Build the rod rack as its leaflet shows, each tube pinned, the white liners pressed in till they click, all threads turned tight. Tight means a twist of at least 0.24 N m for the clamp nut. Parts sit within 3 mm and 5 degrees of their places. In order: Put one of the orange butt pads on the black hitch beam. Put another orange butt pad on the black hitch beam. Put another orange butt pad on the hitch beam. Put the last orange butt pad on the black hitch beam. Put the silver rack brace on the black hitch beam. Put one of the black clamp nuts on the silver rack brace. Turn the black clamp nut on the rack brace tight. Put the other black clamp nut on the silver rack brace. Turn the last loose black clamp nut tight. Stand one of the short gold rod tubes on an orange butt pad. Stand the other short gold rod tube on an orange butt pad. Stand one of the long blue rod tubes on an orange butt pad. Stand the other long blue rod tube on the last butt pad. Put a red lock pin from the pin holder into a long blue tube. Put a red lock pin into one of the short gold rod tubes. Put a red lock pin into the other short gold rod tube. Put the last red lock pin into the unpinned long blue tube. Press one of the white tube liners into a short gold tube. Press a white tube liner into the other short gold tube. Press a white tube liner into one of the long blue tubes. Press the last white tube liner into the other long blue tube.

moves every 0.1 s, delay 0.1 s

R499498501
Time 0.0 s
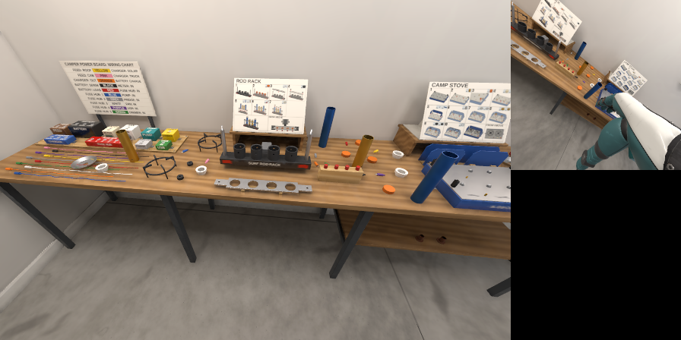C539 R649533289500600500514500599096t515488623i521606624m504606625r487607622l472604602e621532207 E508537

hold
Ri501500500r500489501l500498501
Ri502500500m501500500r500458494l502476507
Rm502500500r502436467l506446496
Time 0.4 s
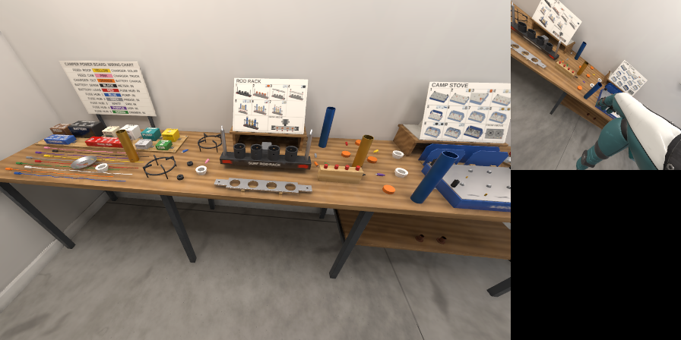C539 R649533290500600500514500599096t515488623i522605624m504606625r487601622l472603603e621532207 E508537

Rm502500500r503447447l507438468
Ri501500500r502475452l504460454
Rl502487464
hold
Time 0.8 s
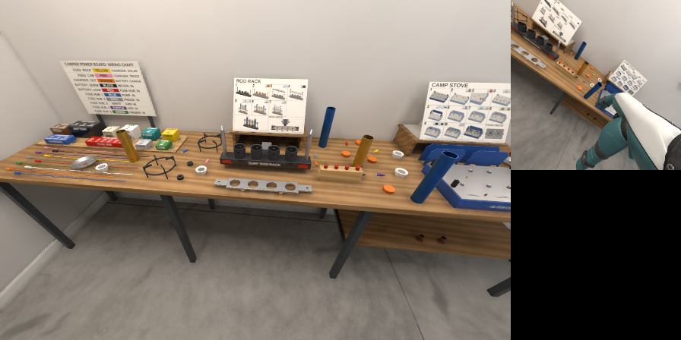C539 R649533290500600500514500599096t515488623i523605624m506606625r490540570l478538570e621532207 E508537

Rr500500498
R498499501l501500498
R499501502
R500504504r500500499l500500498
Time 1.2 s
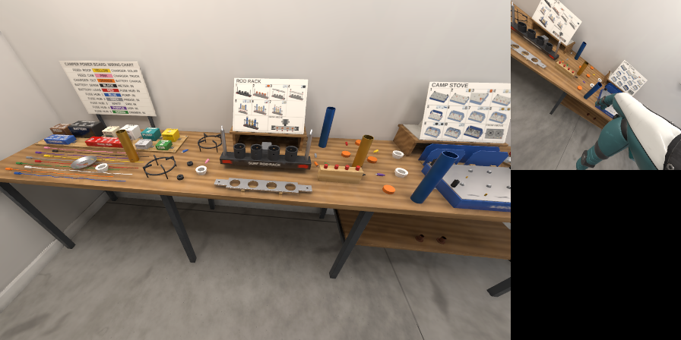C539 R649533290500600500514500599096t515488623i524605624m506606625r490540567l479539563e621532207 E508537

R502508507499499500500l500500498
R503513511
R504517514499499499500l500500498
R504521517499499499500
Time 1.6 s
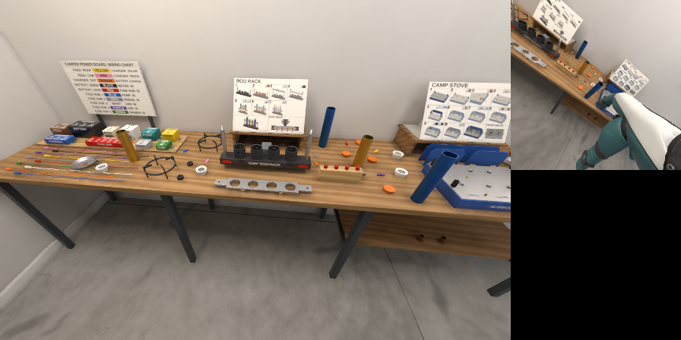C539 R651537292500600499513501599096t515488623i524605624m506606625r490540566l478539561e623535209 E508537

R504525520498499499500
R503529522498499499500
R501532524498499499500
R500534528499498499500e507539528
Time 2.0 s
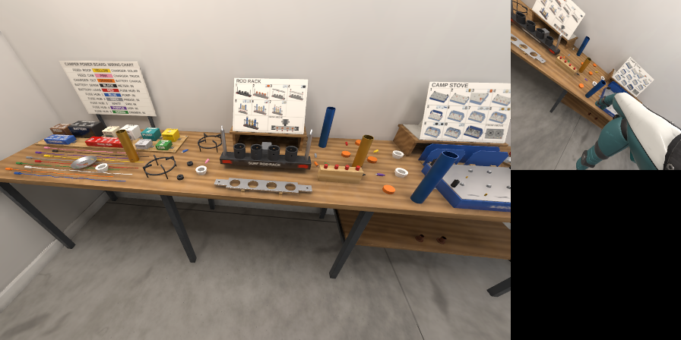C539 R652548300501600497512503599096t515488623i524605624m506606625r490540566l478539559e626543215 E508537

R499537530499498499500e504536528
R495539532499498499500e502540531
R492541532499498499500e498540531
R488542533499498499500e495542533
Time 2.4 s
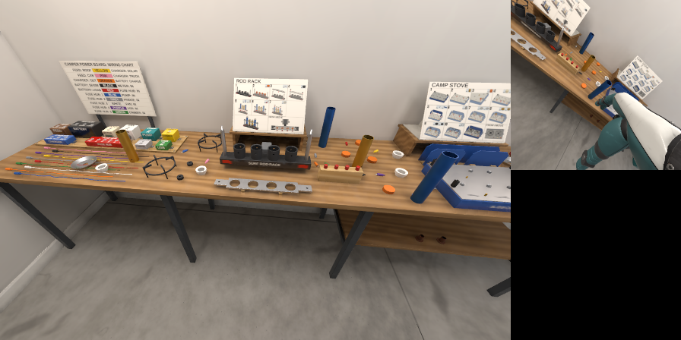C539 R652563311502600496509504599096t515488623i524605624m506606625r490540566l478539559e627558226 E508537

R485543534e492543534
R481542535499499499500e489544534
R477541535
R474539534500499499500
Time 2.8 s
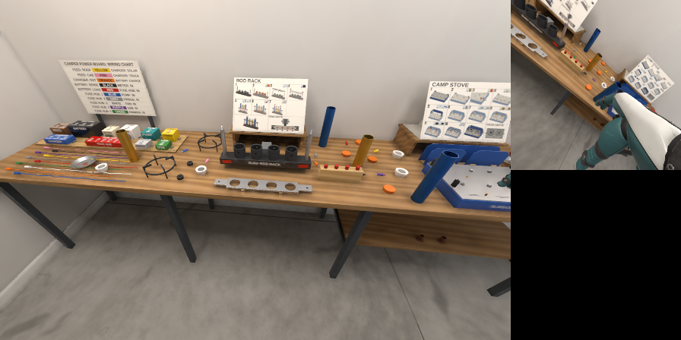C539 R647578322502600495508505600096t515488623i524605624m506606625r490540566l478539559e624575239 E508537

R471538533
R469537532501500500500
R467533530502501500500
R466531527
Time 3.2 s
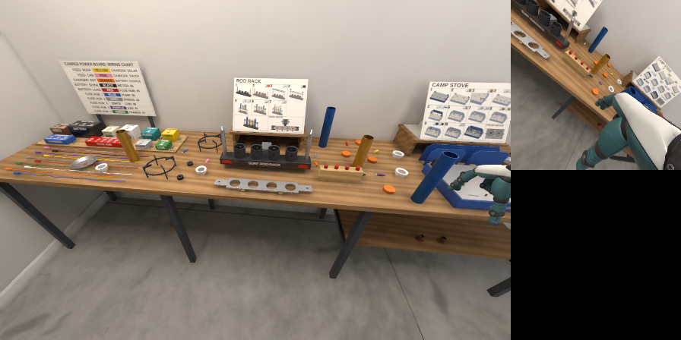C539 R637594335502600495507505600096t515488623i524605624m506606625r490540566l478539559e616591252 E508537

R465527524502502500500
R464525522
R464521521502502500500
R465519518
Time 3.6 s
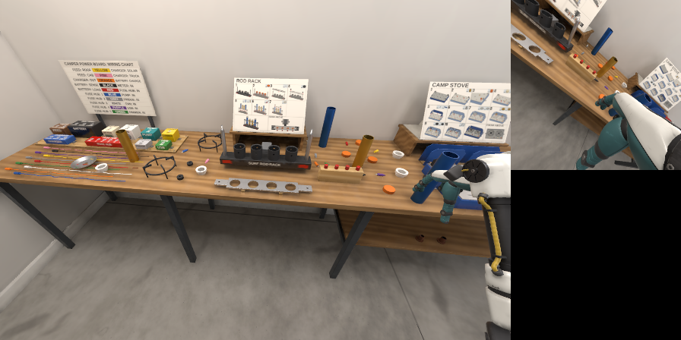C539 R623607346502600497509503600096t515488623i524605624m506606625r490540566l478539559e603603262 E508537

R466516515501502500500
R469513512501502501500
R472510510501502501500
R475508508501501501500
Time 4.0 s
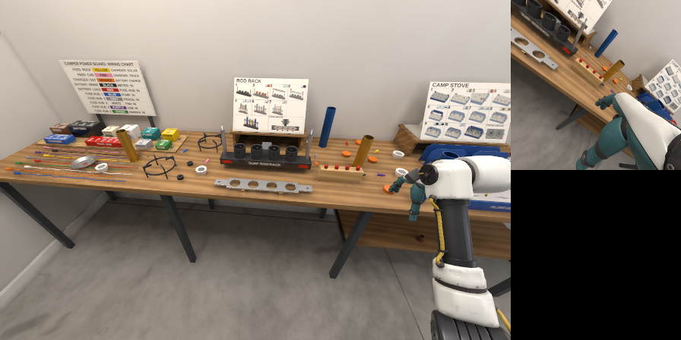C539 R611613352501600499512501599096t515488623i524605624m506606625r490540566l478539559e591612268 E508537

R477506507501501500500
R481505505501501500500
R485503503
R490501502
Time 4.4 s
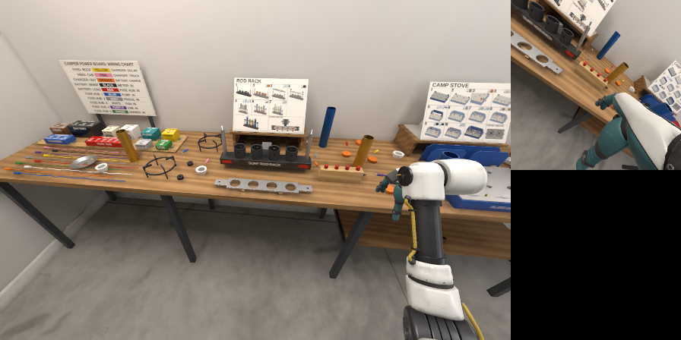C539 R603616355501600500513500599096t515488623i524605624m506606625r490540566l478539559e582616271 E508537

hold
R497499500500500501500
hold
hold
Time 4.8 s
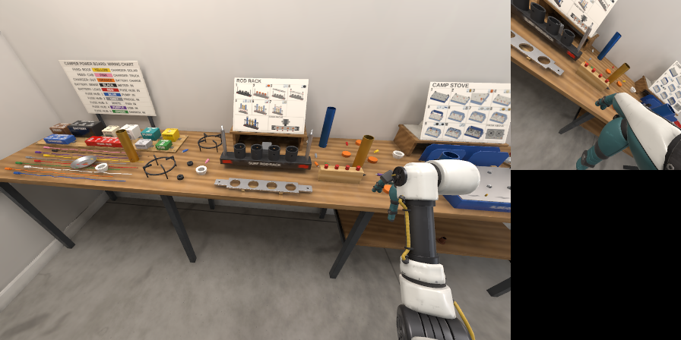C539 R601617356500600500514500599096t515488623i524605624m506606625r490540566l478539559e579617272 E508537

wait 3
R498496499
R498496498
hold
hold
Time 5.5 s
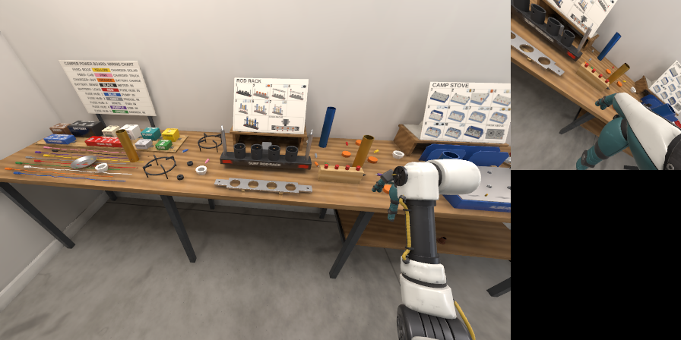C539 R601616356500600500514500599096t515488623i524605624m506606625r490540566l478539559e579616272 E508537

hold
B501499501
B504495504
B511486509
B519476516
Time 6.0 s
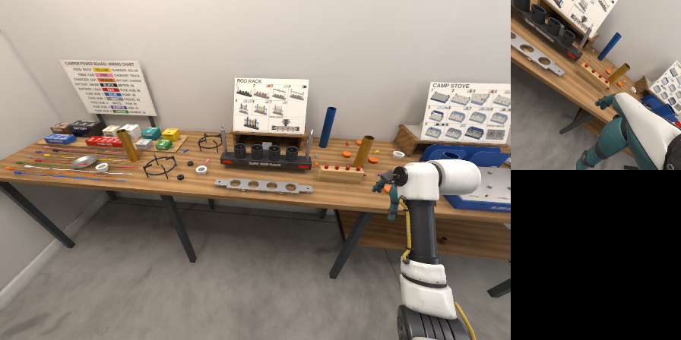C539 R601616356500600500514500599096t515488623i524605624m506606625r490540566l478539559e580617273 E508537

B527467522
B533460528
B538454532
B542450535
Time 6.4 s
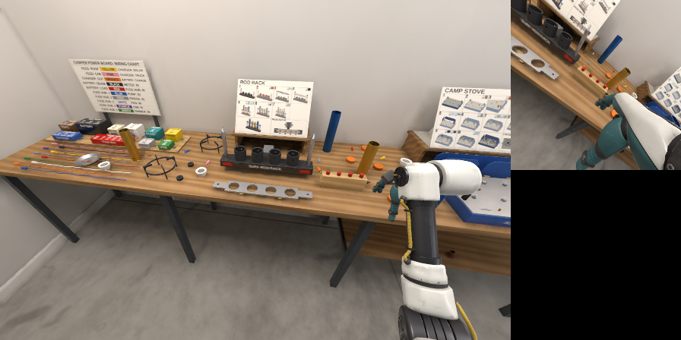C539 R602616356500600500514500599096t515488623i524605624m506606625r490540566l478539559e581616273 E508537

B544448537
B545447538
B543449536
B541451534
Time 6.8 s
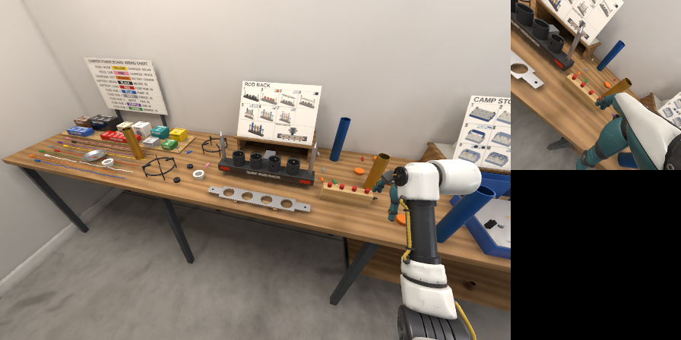C539 R601616356499600500514500599096t515488623i524605624m506606625r490540566l478539559e579616272 E508537

B536456530
B531463526
B525470521
B517479515
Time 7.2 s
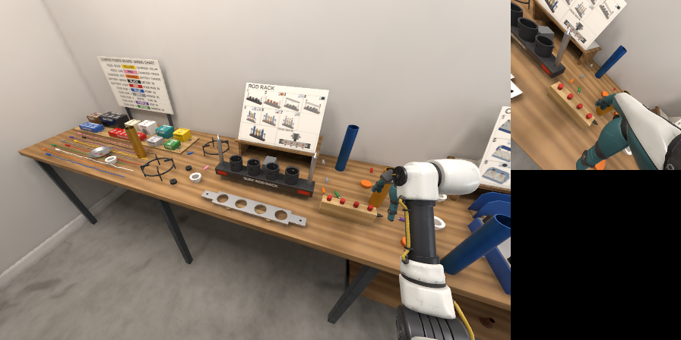C539 R600617355499600500514500599096t515488623i524605624m506606625r490540566l478539559e578617272 E508537

B509489508
hold
R497496498
hold
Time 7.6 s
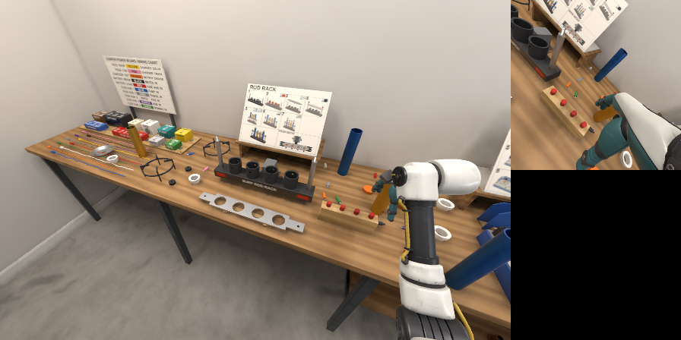C539 R599616355499600500514500599096t515488623i524605624m506606625r490540566l478539559e578617271 E508537

hold
hold
hold
hold
